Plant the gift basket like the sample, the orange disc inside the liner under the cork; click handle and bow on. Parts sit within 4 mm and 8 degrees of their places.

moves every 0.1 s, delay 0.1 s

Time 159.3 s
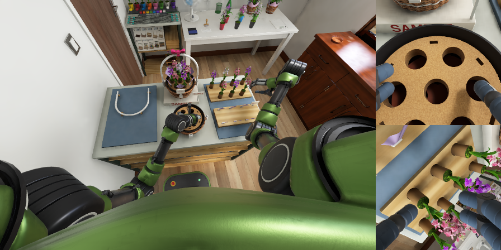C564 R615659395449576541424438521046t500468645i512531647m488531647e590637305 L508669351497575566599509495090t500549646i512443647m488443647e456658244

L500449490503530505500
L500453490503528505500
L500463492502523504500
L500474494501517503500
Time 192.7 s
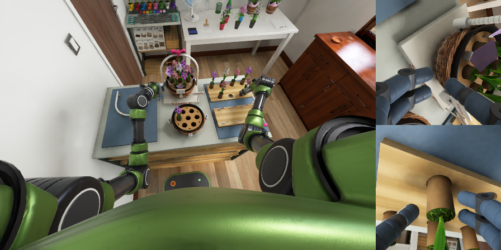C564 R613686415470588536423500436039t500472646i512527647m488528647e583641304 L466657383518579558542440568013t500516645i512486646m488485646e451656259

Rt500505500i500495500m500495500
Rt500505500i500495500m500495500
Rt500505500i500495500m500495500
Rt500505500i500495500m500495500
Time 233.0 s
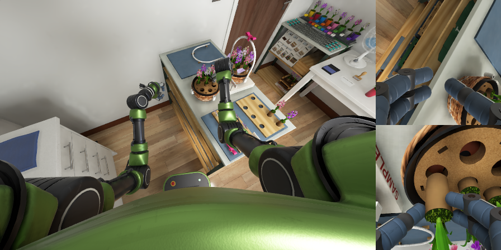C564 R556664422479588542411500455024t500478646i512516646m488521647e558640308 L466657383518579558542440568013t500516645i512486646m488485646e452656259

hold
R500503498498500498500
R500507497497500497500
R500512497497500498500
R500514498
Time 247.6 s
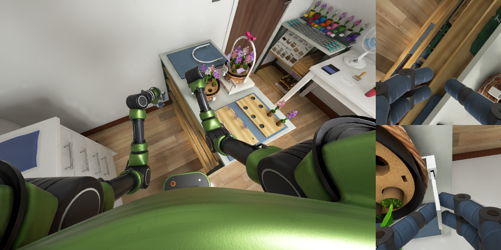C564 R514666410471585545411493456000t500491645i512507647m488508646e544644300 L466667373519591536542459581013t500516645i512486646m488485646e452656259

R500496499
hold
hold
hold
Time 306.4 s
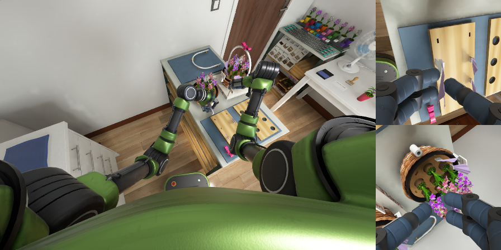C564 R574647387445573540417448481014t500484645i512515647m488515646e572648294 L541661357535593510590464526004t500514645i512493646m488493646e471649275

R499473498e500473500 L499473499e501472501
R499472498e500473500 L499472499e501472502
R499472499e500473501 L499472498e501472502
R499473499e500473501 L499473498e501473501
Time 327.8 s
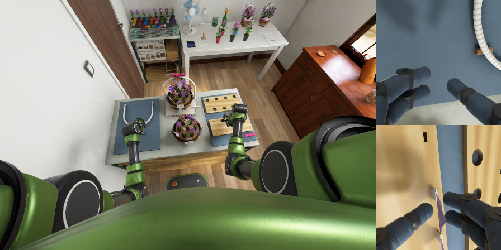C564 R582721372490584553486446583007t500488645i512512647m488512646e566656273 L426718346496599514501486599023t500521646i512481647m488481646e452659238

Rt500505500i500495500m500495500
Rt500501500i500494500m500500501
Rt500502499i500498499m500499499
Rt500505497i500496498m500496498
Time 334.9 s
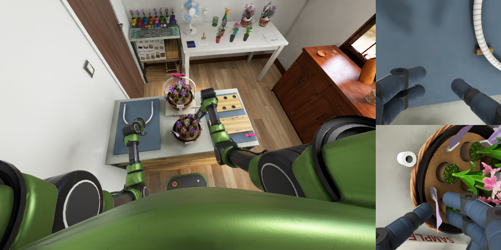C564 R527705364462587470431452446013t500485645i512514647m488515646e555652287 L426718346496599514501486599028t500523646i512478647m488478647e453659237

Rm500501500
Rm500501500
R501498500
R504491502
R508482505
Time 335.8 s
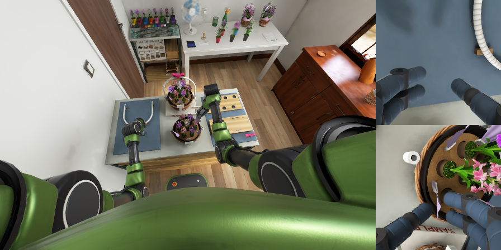C564 R532696367460588475427452451013t500484645i512515647m488515646e556652288 L426718346496599514501486599028t500523646i512478647m488478647e453659237

R536488495504531499500
R540496490504534499500
R542502486504536500500
R542507484505536500500
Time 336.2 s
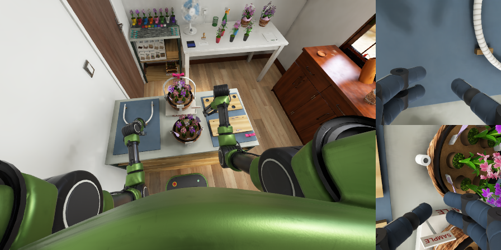C564 R545693366454589496413454480013t500484645i512515647m488515646e560655280 L426718346496599515501485599028t500523646i512478647m488478647e453659237

R542510482505536500500
R542512481504536499500
R542513481504536499500
R542514480504536499500
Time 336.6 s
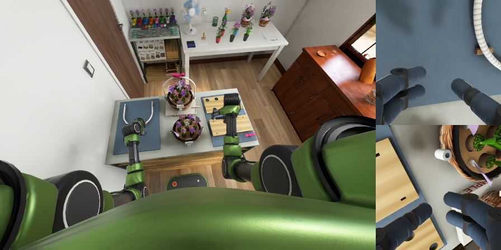C564 R559697361458588520412454516013t500484645i512515647m488515646e563657268 L426718346496599515501486599028t500523646i512478647m488478647e453659238

R542514480504536499500
R542514479504536499500
R542514480505536499500
R542515480505536499500
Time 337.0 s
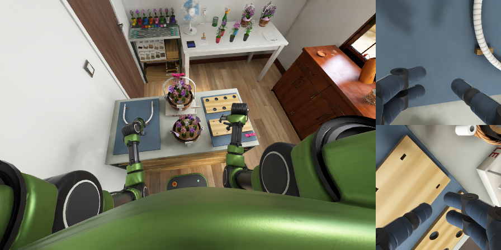C564 R574702355471587540426453549013t500484645i512515647m488515646e563659257 L426718346496599515501486599028t500523646i512478647m488478647e452659238

R542515480505536499500
R542515480504536499500
R542515480505536499500
R542515481505536499500
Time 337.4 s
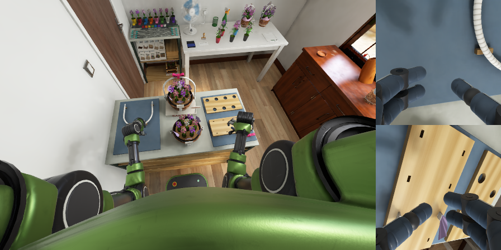C564 R589708349492584553452450572013t500484645i512515647m488515646e561659250 L426718346496599515501486599028t500523646i512478647m488478647e452659238

R540515483504533499500
R537513487504529499500
R529511490503522499500
R521508493502515499500
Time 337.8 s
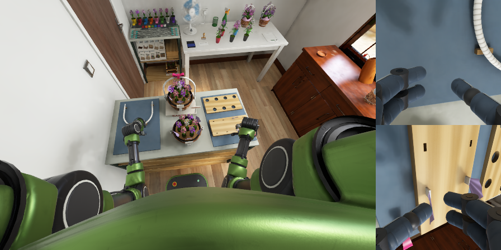C564 R603712345512582556480446582013t500484645i512515647m488515646e560658248 L426718346496599515501486599028t500523646i512478647m488478647e452659238

R512504496501509500500
hold
hold
hold
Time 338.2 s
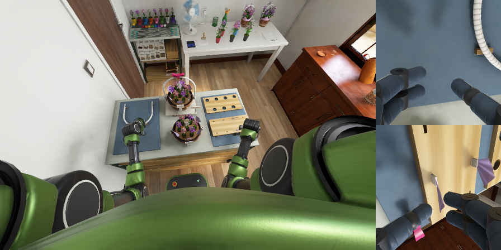C564 R606714344517581556486446583013t500484645i512515647m488515646e560658248 L426718346496599514501486599028t500523646i512478647m488478647e452659238

R501504503
R502510507
R503514510
R504515511
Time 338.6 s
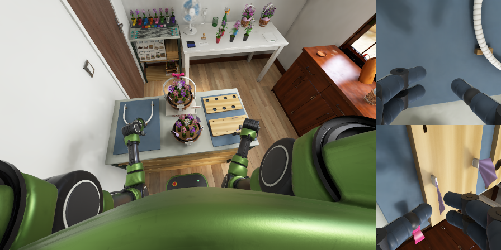C564 R607716346517581556486446583013t500484645i512515647m488515646e561659250 L426718346496599515501485599028t500523646i512478647m488478647e452659238

R503513510
R502511508
R501506504
hold
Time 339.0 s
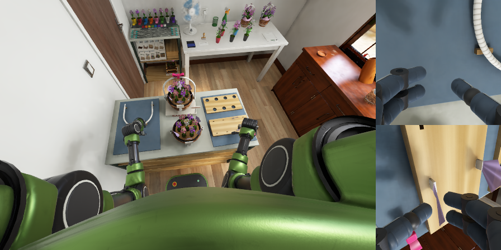C564 R607721349517581556486446583013t500484645i512515647m488515646e562659253 L426718346496599514501486599028t500523646i512478647m488478647e452659238

hold
hold
Rt500505500i500495500m500495500
hold
Rt500505500i500495500
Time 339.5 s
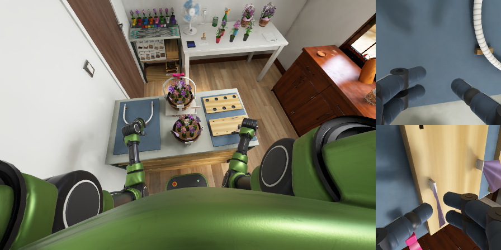C564 R607721349517581556486446583008t500487645i512512647m488513647e562659253 L426718346496599514501486599028t500523646i512478647m488478647e452659238

Rt500505500i500494500m500495500
Rt500503500i500494500m500499500
Rt500501500i500497500
Rt500504498i500498498m500497498
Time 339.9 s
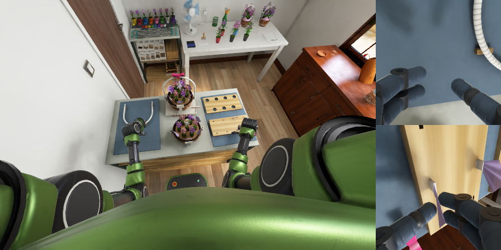C564 R607721349517581556486446583003t500489646i512508648m488511647e562659253 L426718346496599515501486599028t500523646i512478647m488478647e452659238

Rt500507496i500496497m500494497
Rt500509496i500494497m500492497
Ri500494497
R500494499
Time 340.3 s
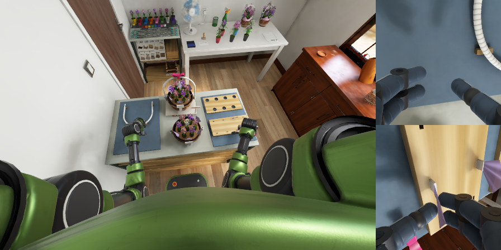C564 R607721349517581556486446583002t500491645i512508647m488511646e562659253 L426718346496599514501486599028t500523646i512478647m488478647e452659238

R500486499
R499477500500498499500
R498472500500495499500
R493469503501488499500
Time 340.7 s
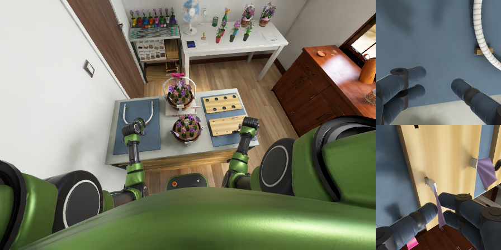C564 R607715349516581556484446583002t500490645i512508646m488510646e562659253 L426718346496599515501486599028t500523646i512478647m488478647e452659238

R486468506501480499500
R478469510501473499500
R470472514501468499500
R464477517501465499500
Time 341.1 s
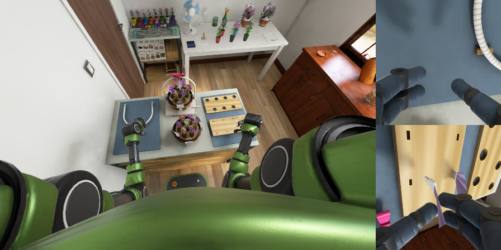C564 R600704353501581559461446574002t500490645i512508646m488510646e562659253 L426718346496599514501486599028t500523646i512478647m488478647e452659238

R459481519501464499500
R457484520501464498500
R456486520501464498500
R455487521501464499500
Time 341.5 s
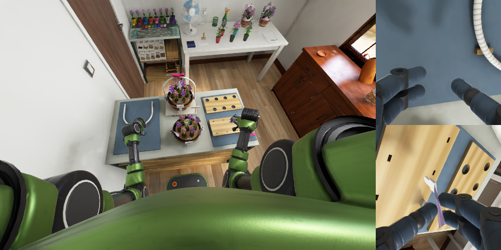C564 R585698359478580555433446551002t500490645i512508646m488510646e563659256 L426718346496599514501486599028t500523646i512478647m488478647e452659238

R454488521501464499500
R453488521501464499500
R453488521501464498500
R453489520501464499500
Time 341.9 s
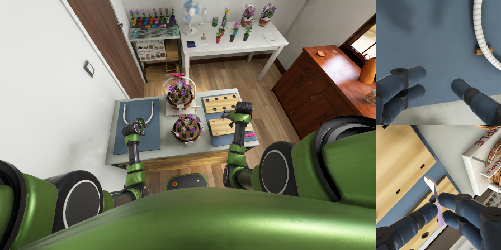C564 R569695366458581542417447518002t500490645i512508646m488510646e564658263 L426718346496599514501486599028t500523646i512478647m488478647e452659238

R453489520501464499500
R452489520502464499500
R452488520502464498500
R452488519502464498500
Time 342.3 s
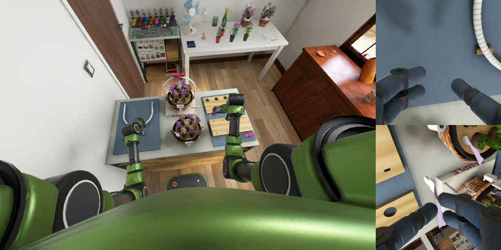C564 R552691373446581522416449481002t500490645i512508646m488510646e563656273 L426718346496599514501486599028t500523646i512478647m488478647e452659238

R452488519502464498500
R451489518501464499500
R451489516501464499500
R452489514501464498500
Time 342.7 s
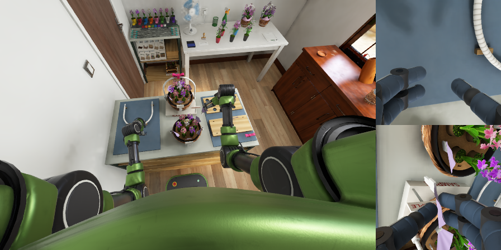C564 R535688378443582498431451447002t500490645i512508646m488510646e560653286 L426718346496599514501486599028t500523646i512478647m488478647e453659238

R452490511501465498500
R453492507501465498500
R453494502500465498500
R456497499500464498500
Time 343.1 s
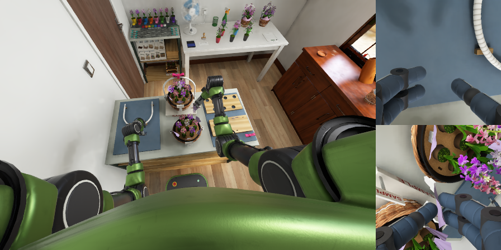C564 R519685381451584476458453423002t500490645i512508646m488510646e554647297 L426718346496599514501486599028t500523646i512478647m488478647e453659237

R458500495500464498500
R464505491500465498500
R471512487499466498500
R480519485498469498500
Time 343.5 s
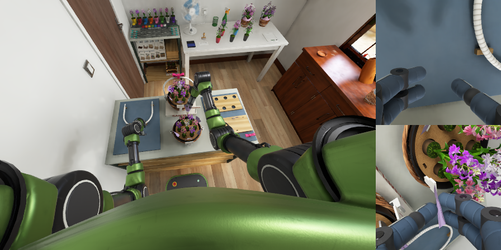C564 R507687378468585457492453412002t500490645i512508646m488510646e547642303 L426718346496599514501486599028t500523646i512478647m488478647e453659237

R489524486498475498500
R495526488499483499500
R499525493
R500519496
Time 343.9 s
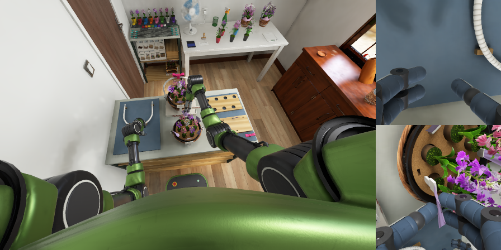C564 R504695374481584450512451414002t500490645i512508646m488510646e545641305 L426718346496599515501486599028t500523646i512478647m488478647e453659237

R501511498
R501504499
hold
hold
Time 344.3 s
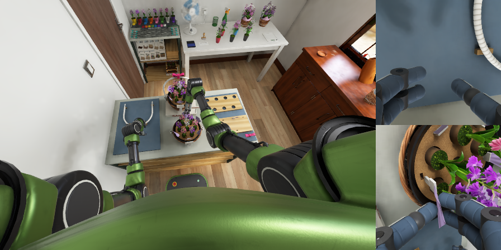C564 R504698374481584450513451414002t500490645i512508646m488510646e545641304 L426718346496599514501486599028t500523646i512478647m488478647e453659237

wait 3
R501499499
hold
hold
R501501501
R502504502
R501504502
R501503500
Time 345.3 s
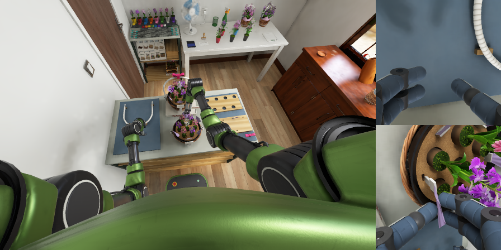C564 R504699374481584450513451414002t500490645i512508646m488510646e545641305 L426718346496599515501486599028t500523646i512478647m488478647e453659237

R499503499
R499504497
R499504497
R499503497
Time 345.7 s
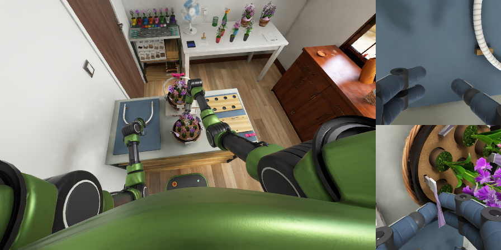C564 R504701374481584450513451414002t500490645i512508646m488510646e545641305 L426718346496599515501486599028t500523646i512478647m488478647e453659237

hold
hold
hold
R502504500500500501500
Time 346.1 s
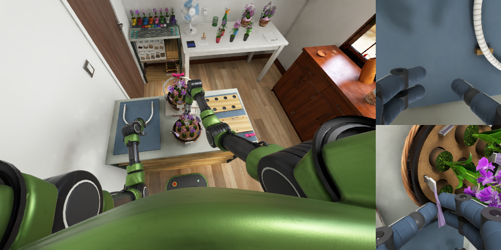C564 R503701374481584450513451414002t500490645i512508646m488510646e544641305 L426718346496599514501486599028t500523646i512478647m488478647e453659237

R503508500499501502500
R503511500
R503510499499502502500
R502507499500501502500
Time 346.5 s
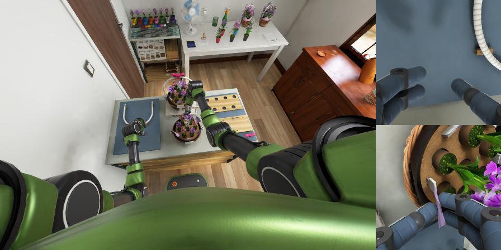C564 R504705374479583449513450414002t500490645i512508646m488510646e545641305 L426718346496599514501486599028t500523646i512478647m488478647e453659237

hold
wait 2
Rt500504498i500497499m500496498
Rt500499500i500499500m500499500
Rt500498500i500502500m500502500
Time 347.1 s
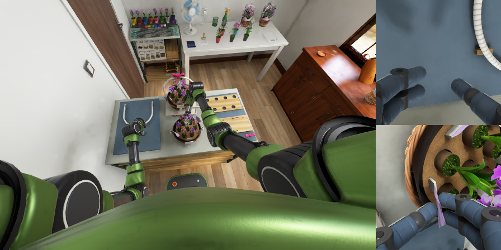C564 R504706374477583449513451414003t500489645i512509647m488511647e545641305 L426718346496599514501486599028t500523646i512478647m488478647e453659237

Rt500497500i500503500m500503500
Rt500497500i500504500m500504500
Rt500497500i500504500m500504500
Rt500497500i500504500m500502500
hold
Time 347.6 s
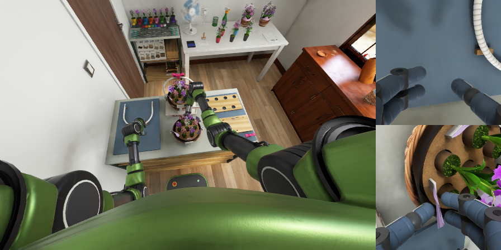C564 R504706374477583449513451414010t500486645i512512646m488515647e545641305 L426718346496599514501486599028t500523646i512478647m488478647e453659237

hold
Rt500499500
R502494502
R504486507
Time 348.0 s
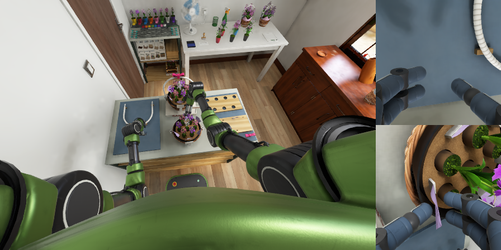C564 R504706374477583449513451414013t500484645i512515646m488515647e545641305 L426718346496599515501486599028t500523646i512478647m488478647e453659237

R508478513500502500500
R511473516499506500500
R517473517498513500500
R524476516497522500500
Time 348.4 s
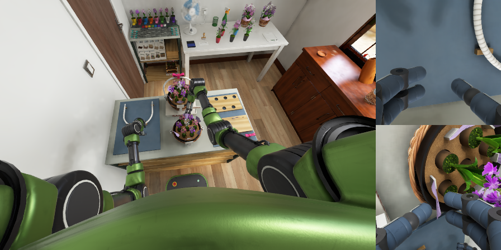C564 R507699379475583450509450414014t500484645i512515646m488515647e547638309 L426718346496599514501486599028t500523646i512478647m488478647e453659237

R533482512496529500500
R538489506495534500500
R542496501494536500500
R543501497494537501500
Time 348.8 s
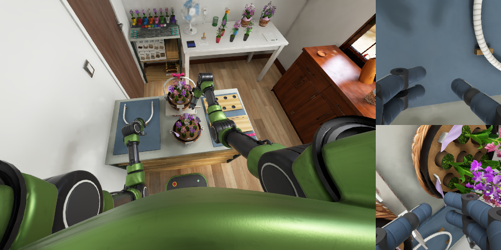C564 R517693383459580457480446418014t500484645i512515646m488515647e553641307 L426718346496599514501486599028t500523646i512478647m488478647e453659237

R544505495494537500500
R544507493494537500500
R543507492494537500500
R543508490495537500500
